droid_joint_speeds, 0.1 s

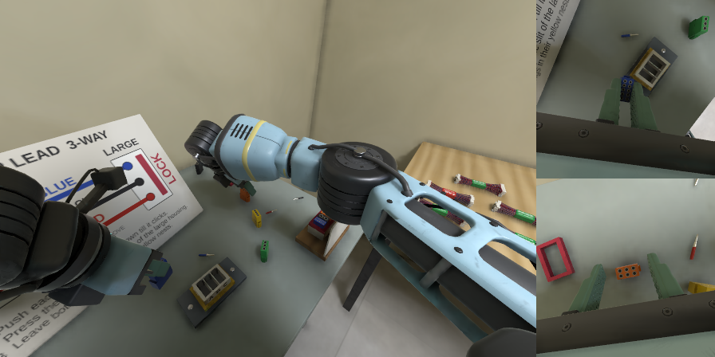R joints 126 -1 -96 45 -111 95 104, 697 -98 49, 23 -40 -89, -86 -51 1, 54. L joints 117 38 -66 131 -101 94 54, 441 94 129, 34 -24 -91, -58 -82 0, 14. Torso joints 303. Base. Camera 230 -26 419, 77 -24 -59, -30 -95 0

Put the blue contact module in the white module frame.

[-0.02, 0.01, -0.01, 0.03, -0.01, -0.01, 0.03, 0.80, 0.00, 0.00, 0.00, 0.00, 0.00, 0.00, 0.00, 0.91, 0.000, 0.000, 0.000, 0.00]
